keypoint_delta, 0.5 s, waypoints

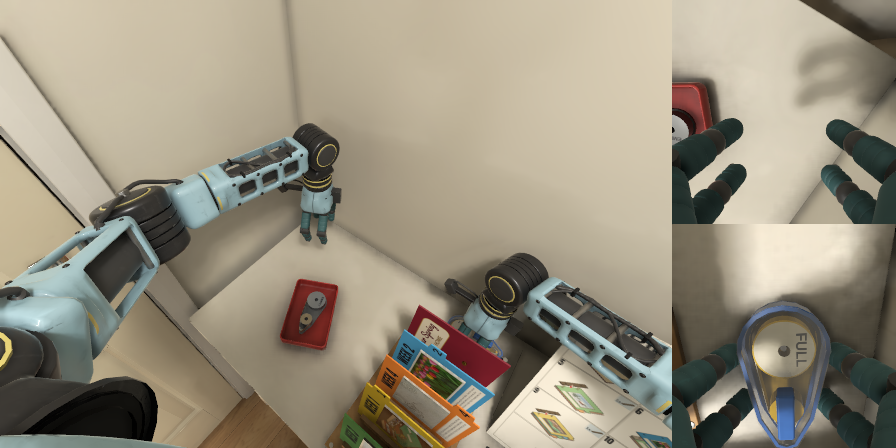R 283 653 259, 1 100 -1, 65 0 76, 53, tips 19 -35 130, 19 35 131, -19 29 131, -19 -28 131. L -38 564 484, 0 100 0, 22 0 98, 56, tips 18 36 131, 19 -36 131, -19 -36 131, -19 36 131. Base. Camera 676, 0 75 66, 100 0 0

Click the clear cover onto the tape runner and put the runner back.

R499468500486500483514500516t500489500i500510500m500515500r500484500 L500500500501500504499500496t500500500i500500500m500500500r500500500 B500500500
